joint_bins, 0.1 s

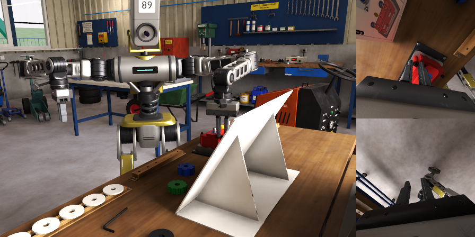R joints 110 82 -101 126 -83 95 -73, 330 -330 132, 1 0 -100, -89 -45 -1, 28. L joints 102 52 -107 92 -83 82 -167, 481 280 83, 0 0 -100, -45 -90 0, 15. Torso joints 380. Base. Camera 1502 27 412, -96 8 -25, 9 100 -2

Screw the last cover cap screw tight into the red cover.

128 128 128 128 128 128 128 64 128 128 128 128 128 128 131 55 128 128 128 128
